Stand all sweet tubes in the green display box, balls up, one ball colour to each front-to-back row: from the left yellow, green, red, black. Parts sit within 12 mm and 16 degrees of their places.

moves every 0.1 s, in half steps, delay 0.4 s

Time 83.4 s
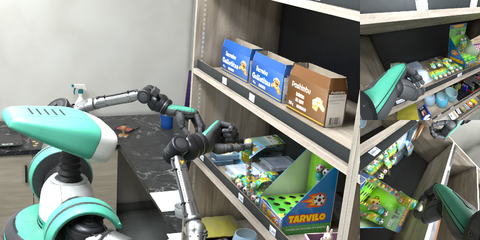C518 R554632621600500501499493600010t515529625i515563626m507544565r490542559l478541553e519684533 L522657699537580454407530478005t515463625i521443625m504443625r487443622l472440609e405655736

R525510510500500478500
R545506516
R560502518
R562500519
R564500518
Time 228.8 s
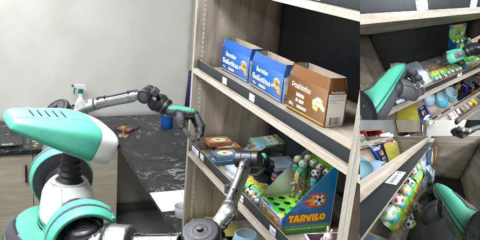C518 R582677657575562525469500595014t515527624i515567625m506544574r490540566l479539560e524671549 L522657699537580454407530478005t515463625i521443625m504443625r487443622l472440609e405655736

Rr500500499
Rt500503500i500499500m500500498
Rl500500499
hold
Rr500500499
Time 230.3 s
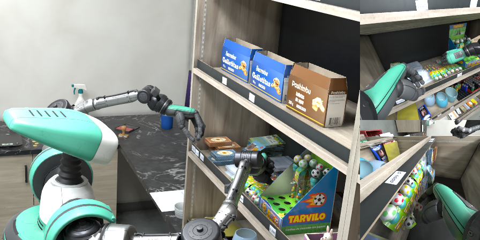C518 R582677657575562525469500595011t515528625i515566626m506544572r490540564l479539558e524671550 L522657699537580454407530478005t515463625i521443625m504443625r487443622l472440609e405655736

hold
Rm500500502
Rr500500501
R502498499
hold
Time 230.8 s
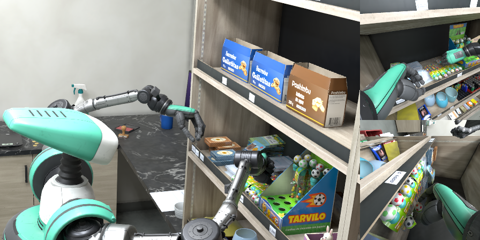C518 R582677657575562525469500595017t515525625i515569626m506544573r490540565l478539559e524671550 L522657699537580454407530478005t515463625i521443625m504443625r487443622l472440609e405655736

R503496501
hold
R503496501t500506500i500494500
hold
Rt500506500i500494500
Ri500495500
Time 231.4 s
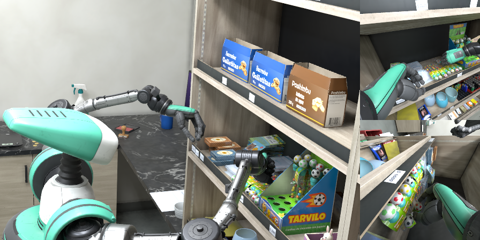C518 R582676657575562525469500595017t515524625i515570626m506544574r490540566l478539559e524671550 L522657699537580454407530478005t515463625i521443625m504443625r487443622l472440609e405655736

Rt500502499i500497499m500500499
Rr500500499l501500499
Rm500500498
hold
hold
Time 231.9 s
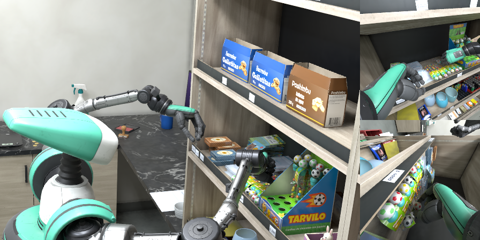C518 R583676657575562525469500595010t515529625i515565626m506544574r490540566l478539559e524671550 L522657699537580454407530478005t515463625i521443625m504443625r487443622l472440609e405655736

hold
Rt500502500
Rt500501500i500499500
Rt500499500i500501500
hold
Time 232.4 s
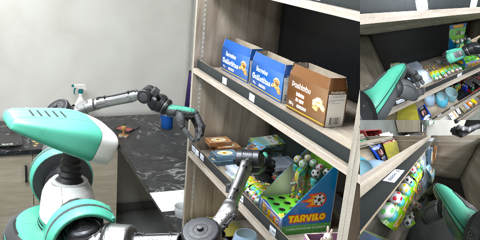C518 R583676657575562525469500595011t515528624i515564626m506544573r490540565l479539558e524671550 L522657699537580454407530478005t515463625i521443625m504443625r487443622l472440609e405655736

Rt500498500i500502500
Rt500498500i500503500
Rt500497500i500503500
Rt500498500i500503500m500500501r500500501l500500501
hold
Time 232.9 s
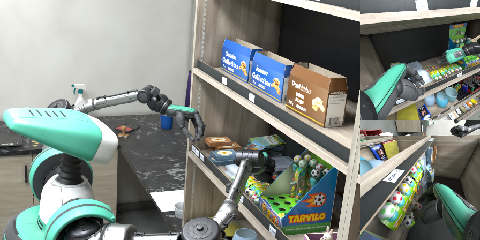C518 R583676657575562525469500595012t515527625i515565626m506544572r490540565l479539558e524671550 L522657699537580454407530478005t515463625i521443625m504443625r487443622l472440609e405655736

hold
Rm500500501
R499502498
hold
R499502498
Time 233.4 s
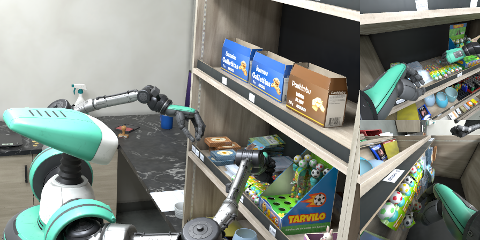C518 R583676657575562525469500595017t514525625i515569626m507544573r490540566l479539559e524671550 L522657699537580454407530478005t515463625i521443625m504443625r487443622l472440609e405655736

R499502498t501502500i500499500
Rt501506500i500494500
hold
Rt500505500i500494500
Rt500501499i500498499
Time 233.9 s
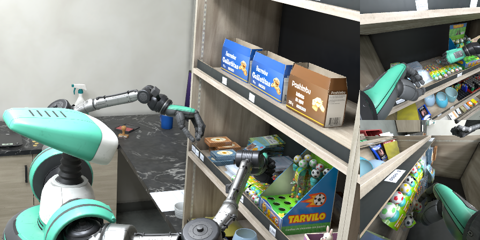C518 R583676657575562525469500595017t514524625i515569626m507544574r490540566l479539559e524671550 L522657699537580454407530478005t515463625i521443625m504443625r487443622l472440609e405655736

Ri500497499m500500499
Rr500501499l500500499
Ri500498500
Rt500502500m500500499
hold
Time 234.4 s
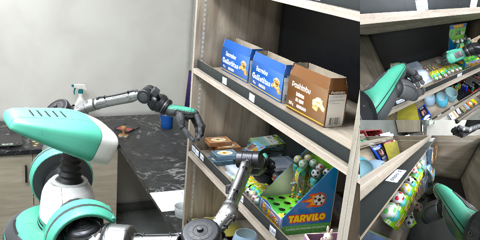C518 R583677657575562525469500595011t515529625i515565626m507544574r490540566l479539559e524671550 L522657699537580454407530478005t515463625i521443625m504443625r487443622l472440609e405655736

hold
hold
R500500500
hold
R497494499501498497500
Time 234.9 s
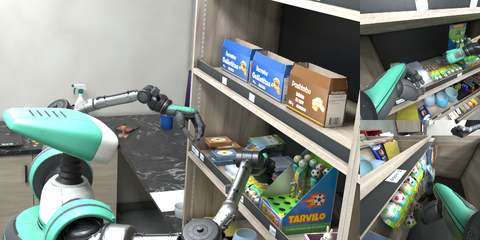C518 R583677657575562525469500595011t515528624i515564626m507544573r490541565l479539558e524671550 L522657699537580454407530478005t515463625i521443625m504443625r487443622l472440609e405655736

R497486499501498493500
R495472498504500485500
R492458497506500479500
R492448497509500473500
R496440497509500469500
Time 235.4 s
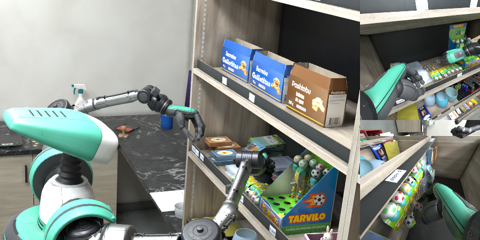C518 R582676657575561525468500595011t515528624i515564626m507544573r490541565l479539558e524671549 L522657699537580454407530478005t515463625i521443625m504443625r487443622l472440609e405655736

R503440501510500466500
R508442503512500465500
R513450505512500465500e498494492
R516454506510500466500e498498496 Le500500500
R521460506509500469500r500500499
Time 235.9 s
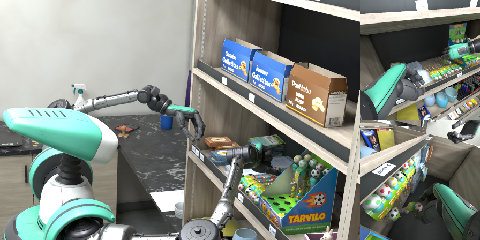C518 R582664656586542529468501595011t515528624i515564626m507544573r490541565l479539558e523670546 L522657699537580454407530478005t515463625i521443625m504443625r487443622l472440609e405656736

R521466507509500469500
R521478506507500474500
R516482506506500481500
R511490504506500488500
hold
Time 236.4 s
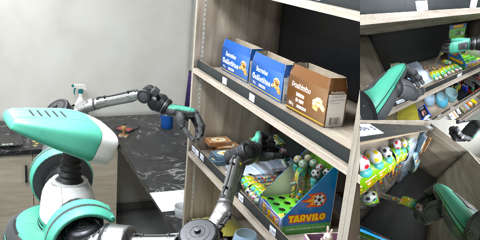C518 R586651658594513531469500595011t515528624i515564626m507544573r490541564l479539558e522669545 L522656699537580454407531478005t515463625i521443625m504443625r487443622l472440609e405655736

hold
hold
hold
hold
hold
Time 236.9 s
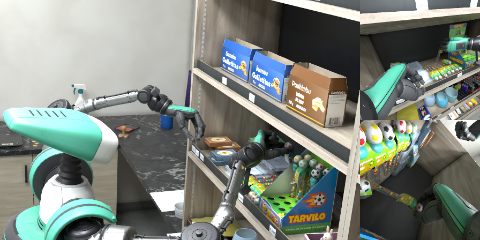C518 R589647659595500531469500595011t515528624i515564626m507544573r490541564l479539558e523672546 L522657699537580454407530478005t515463625i521443625m504443625r487443622l472440609e405656736

hold
hold
hold
R500498500t500505499i500496499m500500499l500501499
R500496500t501506498i501494498m500500497r500500498l500501498
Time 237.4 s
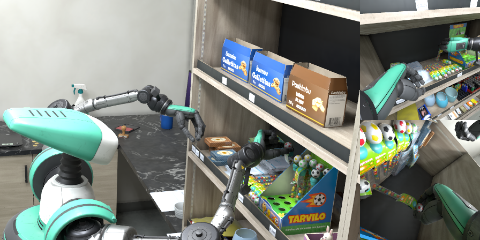C518 R589647659595500531469500595011t515528624i515564626m507544573r490541564l479539558e523672546 L522657699537580454407530478005t515463625i521443625m504443625r487443622l472440609e405655736

Rt501507498r500500497l501500497
R499492498m500500497l501501498
R495484498m500500497r500500497l500501498
R489474496t500506499i500494499m500500497r500501498l500501498
R472464493
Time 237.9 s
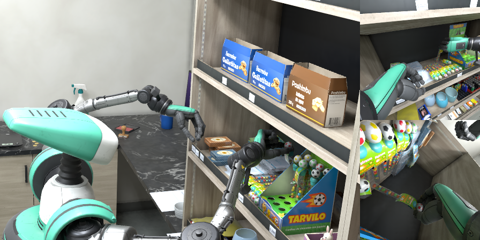C518 R589647659595500531469500595009t515529624i515563625m507544571r490541563l478540557e523672546 L522657699537580454407530478005t515463625i521443625m504443625r487443622l472440609e405655736

R456454488499504503500
R435450480499506503500
R420456477500510504500t500507499i501493498m500500499r499501499
R408468476500512504500t500506499i501494498e489476481
R403478474503516505500t500508499i501493498l500500499e489478481
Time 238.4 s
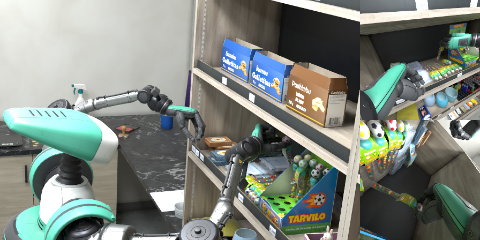C518 R586641658595500531469500595009t515529624i515563626m507544567r490541560l479541554e523669546 L523657699537580454407530478005t515463625i521443625m504443625r487443622l472440609e405655736

R400488473505518502500t501509498i501492498m500500498r500500498l500501499e491484486
R401494470505518502500t501511497i501490497r500501498l500501498e491484486
R416494460505516502500t501512497i502489497m500501498r500501498
R441498446505514502500t501512496i502487496m500501498
R477498429503512501500t501513496r500500499l500500499
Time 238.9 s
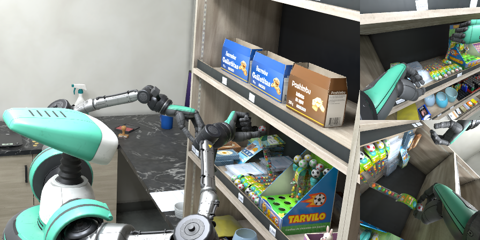C518 R564633651598503521479499598009t515529625i515563625m507544566r490542559l478541553e520664541 L522657699537580454407530478005t515463625i521443625m504443625r487443622l472440609e405656736

R506500412501510502500
R522502403501508502500
R524502402503506501500
R521500405502506499500
R521500410500506500500
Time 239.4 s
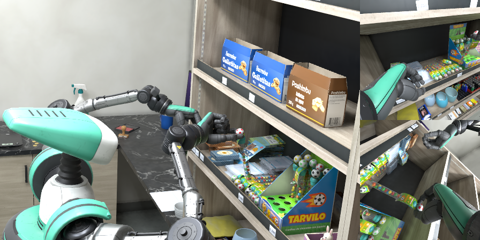C518 R550632638600503510491495599009t515531624i515563625m507545563r490543557l478542551e517662534 L522657699537580454407530478005t515463625i521443625m504443625r487443622l472440609e405656736

R519500420t501508498i502491497
R519500429501504502500t501505499i501494498
R516500446501502502500m500499502r500500501l501500501
R511498463
R505498482r500499502l501499502
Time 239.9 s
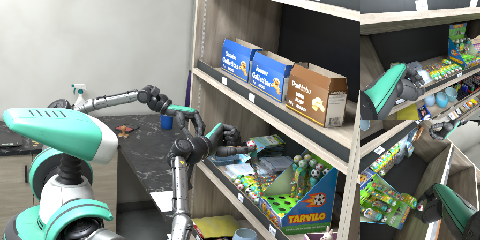C518 R555632614600503504496494600009t515531624i515563625m507545563r490543556l478542551e506669515 L522657699537580454407530478005t515463625i521443625m504443625r487443622l472440609e405656736

hold
hold
hold
hold
hold
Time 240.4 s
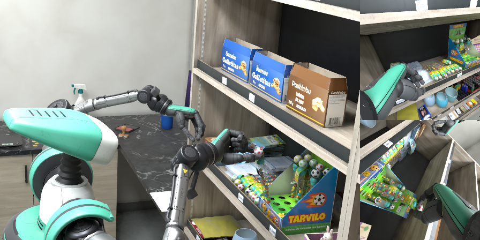C518 R558632603600503504497493600009t515530624i515563625m507544565r490542558l479541552e497673507 L522657699537580454407530478005t515463625i521443625m504443625r487443622l472440609e405656736

hold
Rm500500501
hold
hold
R501500502499500498500
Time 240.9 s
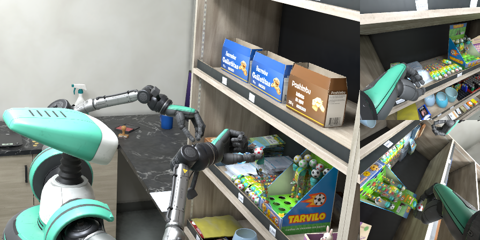C518 R558632603600504504497493600009t515530624i515563625m507544565r490542558l479541553e497673507 L522657699537580454407530478005t515463625i521443625m504443625r487443622l472440609e405655736

R501506506500502491500t500505499i501495499m499500501
R503514512500502487500i500496499r500500501l500500501
R517516516499502485500m500500502
R536512518498502487500e511502508
R552508519r500500501l501500501
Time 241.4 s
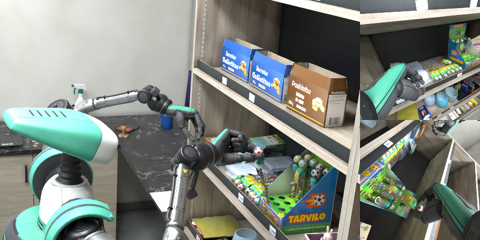C518 R558632604600503503497494600009t515530624i515563625m507544565r490542558l479541553e498673507 L522657699537580454407530478005t515463625i521443625m504443625r487443622l472440609e405655736

R558502519501500497500
R562502519
R560500518
R552500515
R538502510
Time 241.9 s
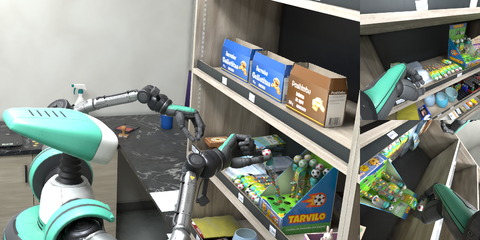C518 R566635608600493502498494600009t515530624i515564625m507544567r490542560l479540554e500673508 L522656699537580454407530478005t515463625i521443625m504443625r487443622l472440609e405655736

R521500506
hold
R500498500
hold
hold
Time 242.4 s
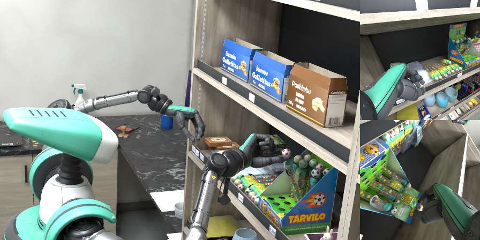C518 R579636612600493502498494600009t515530624i515564625m507544567r490542560l479540555e506674514 L523657699537580454407530478005t515463625i521443625m504443625r487443622l472440609e405655736

hold
hold
hold
hold
hold
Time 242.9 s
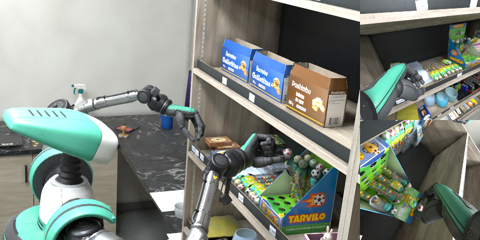C518 R579635612600493502498494600009t515530624i515564625m507544567r490542560l479540555e507674515 L522657699537580454407530478005t515463625i521443625m504443625r487443622l472440609e405655736

R501506497
R503512496
R503516496
R502514499
R500514500
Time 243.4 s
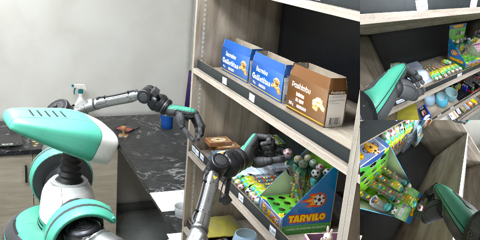C518 R579635612600493502498494600009t515530624i515564625m507544567r490542560l479540555e507674515 L522657699537580454407530478005t515463625i521443625m504443625r487443622l472440609e405655736

R497512499
R497514499
R497514499
R500510500
hold
